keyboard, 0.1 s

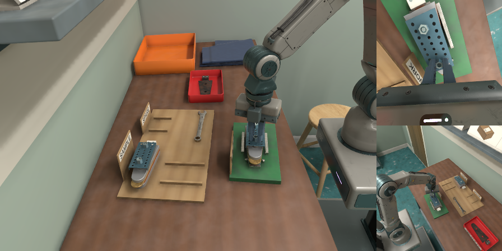R 154 533 684, 0 100 0, 90 0 -45, 13. Base. Camera 617, -4 58 82, 100 7 0

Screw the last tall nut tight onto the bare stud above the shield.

> e1 z15
